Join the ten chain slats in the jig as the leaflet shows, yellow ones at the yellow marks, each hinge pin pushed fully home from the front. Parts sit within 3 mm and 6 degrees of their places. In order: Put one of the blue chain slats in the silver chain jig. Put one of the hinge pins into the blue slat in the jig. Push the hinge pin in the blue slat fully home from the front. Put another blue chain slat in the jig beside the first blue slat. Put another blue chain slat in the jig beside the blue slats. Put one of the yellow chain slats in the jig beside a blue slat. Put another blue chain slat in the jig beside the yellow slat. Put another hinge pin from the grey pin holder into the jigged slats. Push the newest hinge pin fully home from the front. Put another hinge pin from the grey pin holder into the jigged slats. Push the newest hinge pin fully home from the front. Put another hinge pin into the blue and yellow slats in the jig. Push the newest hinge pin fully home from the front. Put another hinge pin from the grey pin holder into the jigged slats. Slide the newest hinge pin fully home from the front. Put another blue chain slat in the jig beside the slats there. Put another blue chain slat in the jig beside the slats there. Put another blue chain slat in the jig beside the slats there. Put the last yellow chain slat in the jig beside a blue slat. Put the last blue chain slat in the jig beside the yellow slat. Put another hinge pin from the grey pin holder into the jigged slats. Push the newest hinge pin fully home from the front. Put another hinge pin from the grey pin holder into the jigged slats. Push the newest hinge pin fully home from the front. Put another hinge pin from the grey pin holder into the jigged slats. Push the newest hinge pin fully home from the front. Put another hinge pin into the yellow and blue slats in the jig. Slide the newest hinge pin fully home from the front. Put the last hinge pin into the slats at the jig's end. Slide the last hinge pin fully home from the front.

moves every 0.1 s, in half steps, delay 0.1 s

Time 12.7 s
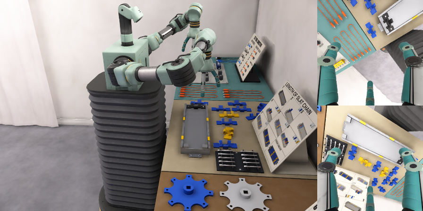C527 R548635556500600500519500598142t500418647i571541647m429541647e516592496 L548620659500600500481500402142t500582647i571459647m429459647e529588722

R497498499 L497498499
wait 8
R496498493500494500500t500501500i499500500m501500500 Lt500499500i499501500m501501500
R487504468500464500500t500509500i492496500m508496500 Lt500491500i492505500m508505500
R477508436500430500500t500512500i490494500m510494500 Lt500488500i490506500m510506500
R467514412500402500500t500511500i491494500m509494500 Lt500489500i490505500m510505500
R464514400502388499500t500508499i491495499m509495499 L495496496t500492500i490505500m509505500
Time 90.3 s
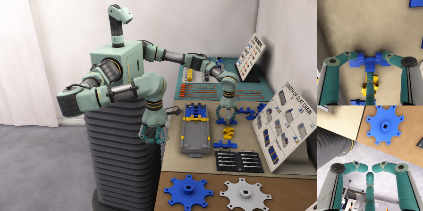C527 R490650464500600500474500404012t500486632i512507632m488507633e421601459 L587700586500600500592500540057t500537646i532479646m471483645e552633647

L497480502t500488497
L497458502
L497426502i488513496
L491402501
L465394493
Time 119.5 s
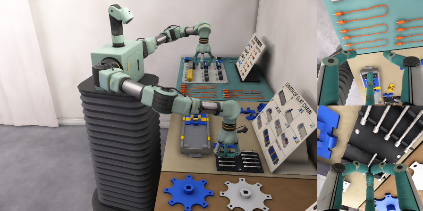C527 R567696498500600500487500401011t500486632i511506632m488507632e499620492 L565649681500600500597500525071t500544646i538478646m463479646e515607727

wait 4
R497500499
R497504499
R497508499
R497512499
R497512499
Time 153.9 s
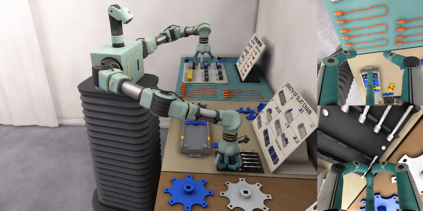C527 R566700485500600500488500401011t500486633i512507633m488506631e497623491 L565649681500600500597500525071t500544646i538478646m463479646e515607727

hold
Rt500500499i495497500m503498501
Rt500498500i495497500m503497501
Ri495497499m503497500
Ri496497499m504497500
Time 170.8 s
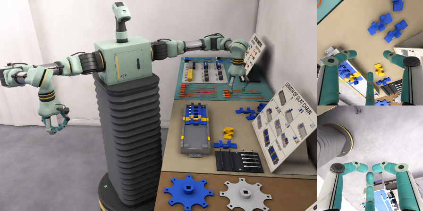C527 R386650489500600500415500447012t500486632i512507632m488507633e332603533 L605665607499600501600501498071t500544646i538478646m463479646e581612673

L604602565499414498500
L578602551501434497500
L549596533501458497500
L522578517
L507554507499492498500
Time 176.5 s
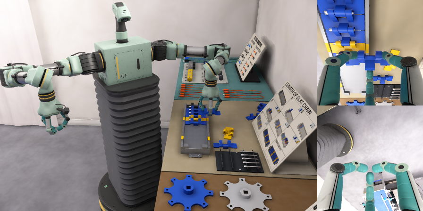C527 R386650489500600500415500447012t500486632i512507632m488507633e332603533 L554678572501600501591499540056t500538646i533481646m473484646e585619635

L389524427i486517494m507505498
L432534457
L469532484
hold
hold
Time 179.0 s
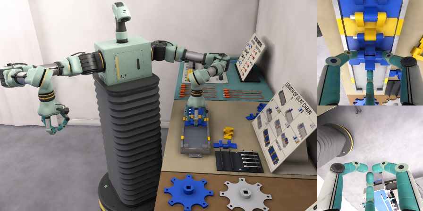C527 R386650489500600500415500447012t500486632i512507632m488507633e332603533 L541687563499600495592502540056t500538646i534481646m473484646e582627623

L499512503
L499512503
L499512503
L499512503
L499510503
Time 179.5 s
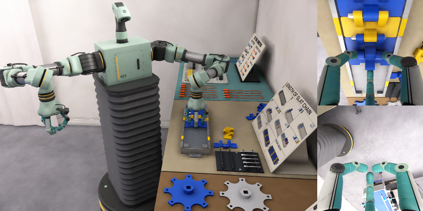C527 R386650489500600500415500447012t500486632i512507632m488507633e332603533 L541690563499600495592502540056t500538646i533481646m472484646e581629623

hold
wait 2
Lt500492498i492508498m502502499
Lt500499500i500500501m501500500
Lt500501500i501499500m499499500
Lt500502500i503499500m497498500
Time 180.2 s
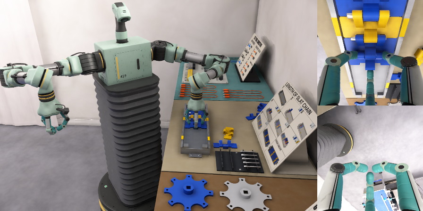C527 R386650489500600500415500447012t500486632i512507632m488507633e332603533 L541691563499600495592503540057t500539647i534481646m472484646e581629623

Lt500503500i504499500m496498500
Lt500505500i505498500m492495500
Lt500505500i505497501m493496501
Lt500505500i505497501m494496501
Li505497501
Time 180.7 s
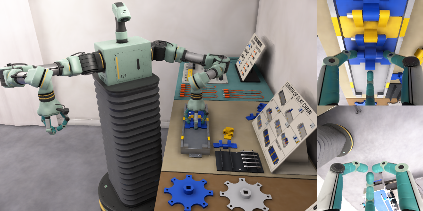C527 R386650489500600500415500447012t500486632i512507632m488507633e332603533 L540691562499600495592502540071t500545647i537479646m464479647e581629623

Lt500499500i505496500
L499490503i505496500
L499474503
L513454510500496500500
L535438523500490500500i497502500
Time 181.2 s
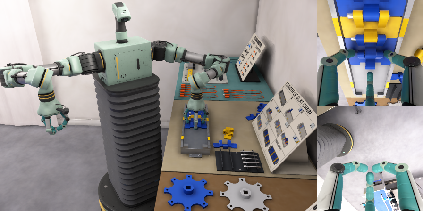C527 R386650489500600500415500447012t500486632i512507632m488507633e332603533 L540689563499600495592502540075t500545647i542475646m462478647e582628623

L571442543500480500500
L608462565501470502500i496503500
L637480585501460502500
L652492595501456502500
L657496599503454501500e501476628
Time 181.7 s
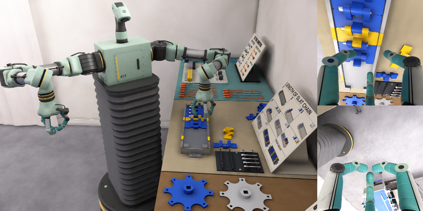C527 R386650489500600500415500447012t500486632i512507632m488507633e332603533 L558681572499600496584503555072t500544647i538478646m462478647e585622643

L657498596503456501500e495474618
L657498596503454501500
L656498597503454501500
L657498599503454501500
L657498599502456499500
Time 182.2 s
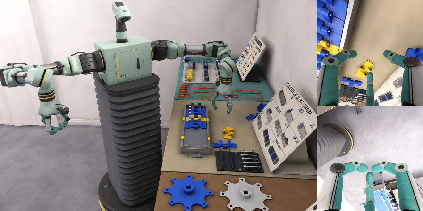C527 R386650489500600500415500447012t500486632i512507632m488507633e332603533 L589681591499600497563503578072t500544647i538478646m462478647e584617664

L657498599502456499500
L656498597503456498500
L656498597503454498500
L656498597503454498500
L648496592502456499500
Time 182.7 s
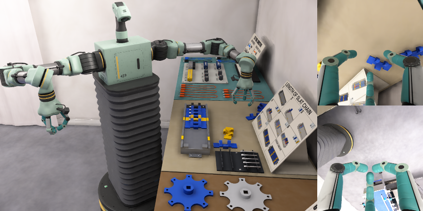C527 R386650489500600500415500447012t500486632i512507632m488507633e332603533 L620681609500600499536501593072t500544647i538478646m462478647e583616669

L637496585502460499500
L624498576502464499500
L601518562503470498500
L579542548503476498500
L548556532
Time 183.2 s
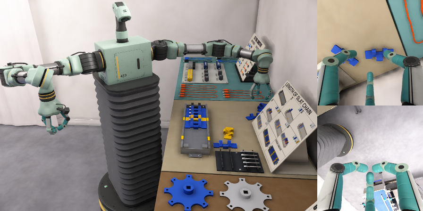C527 R386650489500600500415500447012t500486632i512507632m488507633e332603533 L646682624499600499511501599072t500544647i538478646m462478647e585619656

L524554516
L508536505501498497500
hold
hold
hold
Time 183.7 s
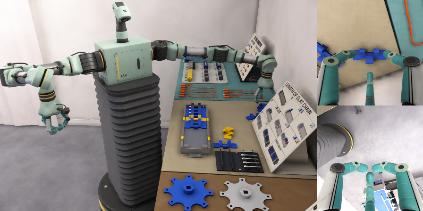C527 R386650489500600500415500447012t500486632i512507632m488507633e332603533 L651691627500600500506500600072t500544647i538478646m462478647e585623650

hold
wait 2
L496496500
L493496500
hold
hold
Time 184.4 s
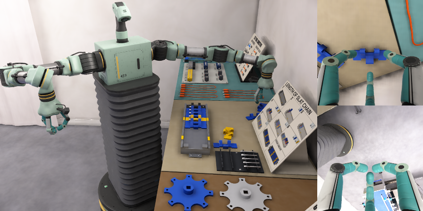C527 R386650489500600500415500447012t500486632i512507632m488507633e332603533 L651691627500600500506500600072t500544647i538478646m462478647e585622651

hold
hold
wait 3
L497516502
L497534502
L496550500
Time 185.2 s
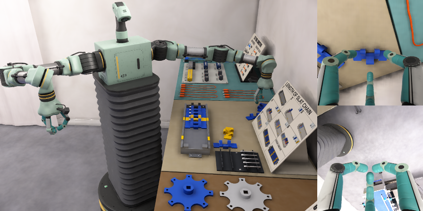C527 R386650489500600500415500447012t500486632i512507632m488507633e332603533 L651693627500600500506500600072t500544647i538478646m462478647e585624650

L497548499
L498534501
hold
L497504502
hold
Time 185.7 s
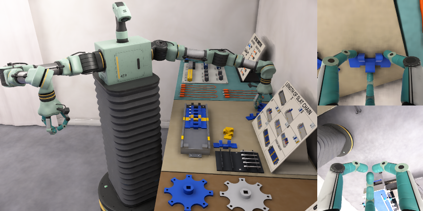C527 R386650489500600500415500447012t500486632i512507632m488507633e332603533 L651700627500600500506500600072t500544647i538478646m462478647e584627647

hold
hold
Lt500495500i496502500m504503500
hold
Lt500495500i496502500m504503500
Lt500498500i496502500m501500500
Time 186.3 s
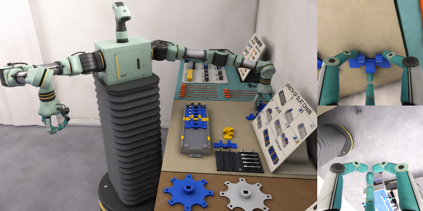C527 R386650489500600500415500447012t500486632i512507632m488507633e332603533 L651700627500600500506500600065t500541647i536479647m465480647e584627647

Lt500496499i496503499m505502499
Lt500491498i489506498m512506497
Lt500486496i484510495m518510494
Li483511495m517510495
L497486502t500487497m512507497
L497470502i483512494m511506497
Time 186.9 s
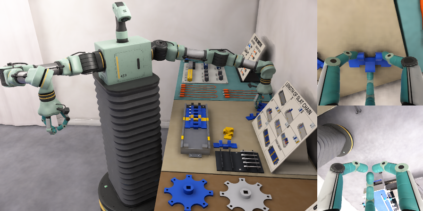C527 R386650489500600500415500447012t500486632i512507632m488507633e332603533 L651700627500600500506500600059t500538646i534480646m470483645e584627647

L497442502
L496414500
L483398492500504500500i484512495
L459398476500510500500
L432414457500518500500
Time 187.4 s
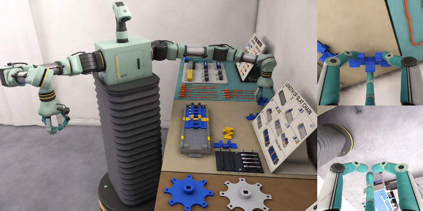C527 R386650489500600500415500447012t500486632i512507632m488507633e332603533 L649685626500600500508500600058t500538646i534480646m470483646e585620655

L400444437500528500500
L376470421500534500500
L358488406499540503500i485513495m511505497
L348496401499542503500e497494518
L344498399499544503500e501496497
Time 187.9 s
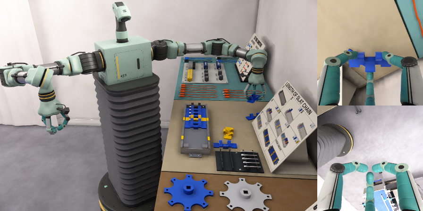C527 R386650489500600500415500447012t500486632i512507632m488507633e332603533 L627678611501600501530499595058t500538646i534481646m471483645e583616666

L344498399498544501500
L344498399499544503500
L344498399499544503500
L346498398499544503500
L346498398498544501500
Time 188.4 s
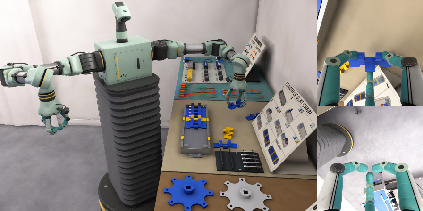C527 R386650489500600500415500447012t500486632i512507632m488507633e332603533 L593678589500600500559499581058t500538646i535481646m471483645e584617660

L347498399498544501500
L347496399498544501500e505512386
L348496401501544502500e500508371
L348496401501544502500i485513495m509505498
L348498401500544500500
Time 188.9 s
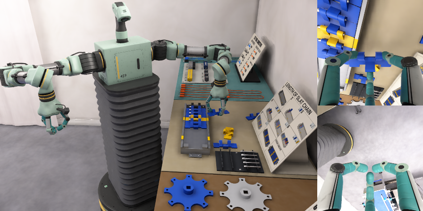C527 R386650489500600500415500447012t500486632i512507632m488507633e332603533 L563678569500600501580499560058t500538646i535481646m471483646e585619638

L350500402498542501500
L363510410498540501500
L384522426498534501500
L424532453
L460532477t501487497i484513494m507505498
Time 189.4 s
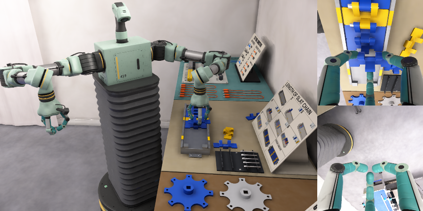C527 R386650488500600500415500447012t500486632i512507632m488507633e332603533 L540681554500600500592499540058t500538646i535481646m471483646e579623613

L488522496
L499512503
hold
hold
hold
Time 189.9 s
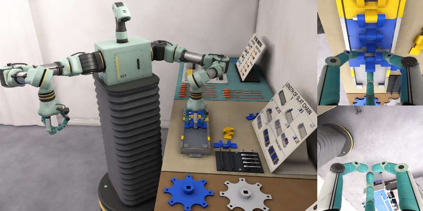C527 R386650489500600500415500447012t500486632i512507632m488507633e332603533 L539685553500600500592500539058t500539646i535481646m471483646e578625612

hold
Lt501487496m507504498
L502498503
L503498505
hold
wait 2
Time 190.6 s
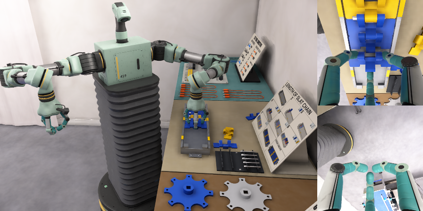C527 R386650489500600500415500447012t500486632i512507632m488507633e332603533 L539685553500600500592500539059t500539646i535481646m471483646e578625612

Lt501487497i485514494m506503499
hold
hold
L502498503504500500500
L502502503512500500500
L501506502513500499500
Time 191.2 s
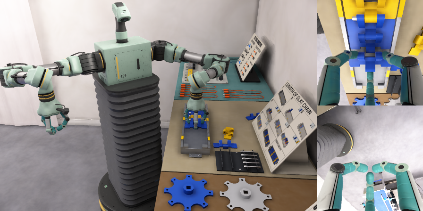C527 R386650489500600500415500447012t500486632i512507632m488507633e332603533 L539685553500600501592499539059t500539646i535481646m470483646e578625611

L501510502
L501510502504500500500
L499512503
L499512503
L499514503t501486496
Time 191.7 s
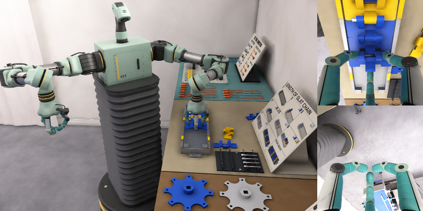C527 R386650489500600500415500447012t500486632i512507632m488507633e332603533 L539687553501600506592497539058t500538646i535481646m471484646e577626609

L501514502t501487497i485515494
L501514502
L501512502
L500512504
L500510504
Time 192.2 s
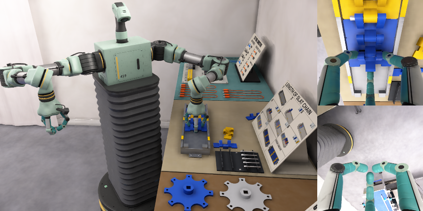C527 R386650489500600500415500447012t500486632i512507632m488507633e332603533 L539690553501600506592497539058t500538646i535481646m471484646e577627609

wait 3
Lt501491498i488510496m504501499
Lt500497499i496504499m502500500
Lt500501500i501500500m499500500
Lt500502500i502499500m498499500
Lt500503500i503499500m497498500
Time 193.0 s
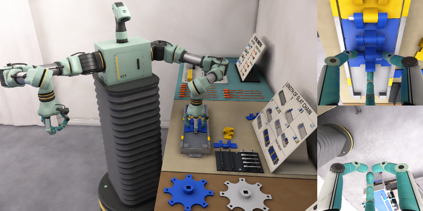C527 R386650489500600500415500447012t500486632i512507632m488507633e332603533 L539691553501600506592497539062t500540646i536480646m470483646e577628609

Lt500504500i503498500m496498500
Lt500512500i510493500m487492500
Lt500514500i516490500m484490500
Li516490499
Lt500505500i510494499
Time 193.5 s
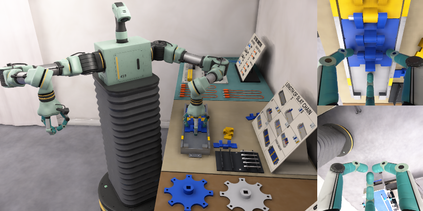C527 R386650489500600500415500447012t500486632i512507632m488507633e332603533 L539691553501600506592497539094t500555646i551471647m455474646e577628609

Li499500500m497498500
hold
L499496503i495503500
L499480503i497502500
L505460504
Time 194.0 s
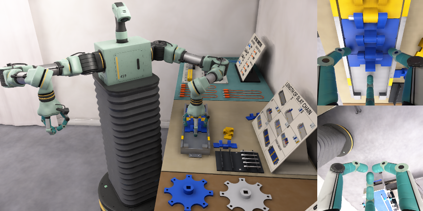C527 R386650489500600500415500447012t500486632i512507632m488507633e332603533 L539691553501600506592497539096t500556646i549472646m452472646e577628609

L527440517500498500500
L556436534500496500500
L600450556497492499500
L633470575497488499500
L657488587497486499500
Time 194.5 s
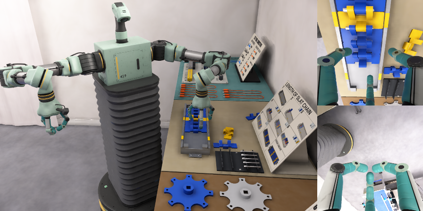C527 R386650489500600500415500447012t500486632i512507632m488507633e332603533 L551681560501600505591497542096t500556646i549472646m452472646e582621620

L667496592497486499500
L668498594497486499500
L670498593497486499500
L668498594497486499500
L668498594497484499500
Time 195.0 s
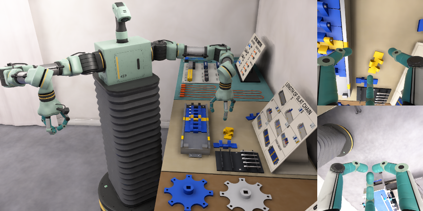C527 R386650489500600500415500447012t500486632i512507632m488507633e332603533 L585681577500600504586498551096t500556646i549472646m452472646e586618645

L668498594496484498500
L668496594496484498500
L668496594496486498500
L663500590497486499500
L637522578497488499500
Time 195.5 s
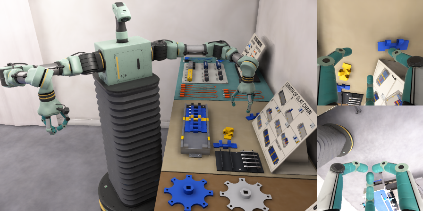C527 R386650489500600500415500447012t500486632i512507632m488507633e332603533 L618681594499600501580500559096t500556646i549472646m452472646e585617656

L604544558
L561556535499494498500
L529550517
L509532506501498497500
hold
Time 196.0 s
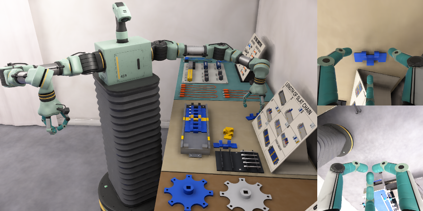C527 R386650489500600500415500447012t500486632i512507632m488507633e332603533 L632690602499600500578500563096t500556646i549472646m452472646e585620653

L498504501
hold
hold
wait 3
L496496500e500494496
hold
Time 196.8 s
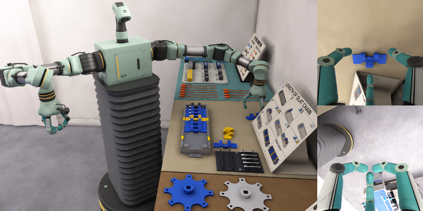C527 R386650489500600500415500447012t500486632i512507632m488507633e332603533 L632691602500600501578500563096t500556646i549472646m452472646e585620653

hold
hold
hold
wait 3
L498516501
L497534499
